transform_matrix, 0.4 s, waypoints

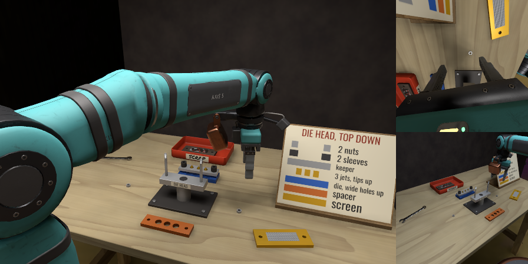R 416 -371 135, 0 -3 -100, -98 21 -1, 75. Base. Camera -254 -149 519, 92 -11 -38, -12 -99 0
matrix: -0.210 -0.978 0.004 0.416 -0.977 0.210 -0.026 -0.371 0.024 -0.009 -1.000 0.135; gripper: 0.075
base: 0.000 0.000 0.000

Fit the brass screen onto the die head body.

matrix: -0.137 -0.991 0.011 0.294 -0.991 0.136 -0.011 -0.408 0.010 -0.013 -1.000 0.086
